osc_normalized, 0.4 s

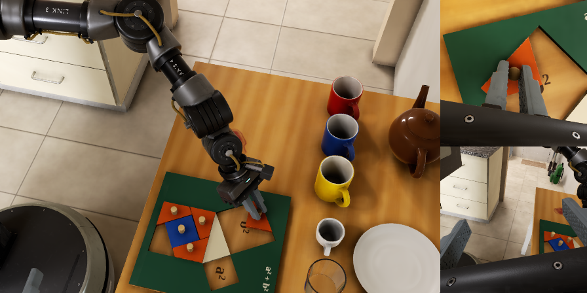R 391 -216 326, -14 97 -18, 91 20 36, 110. L 747 134 37, 48 -25 -84, -46 -89 0, 14. Camera 788 -378 1117, -13 52 -84, 97 24 -1

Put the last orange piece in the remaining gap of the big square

[0.000, 0.000, 0.000, 0.000, 0.000, 0.000, -1.00, -0.005, -0.001, 0.086, 0.000, 0.000, 0.000, 0.99]
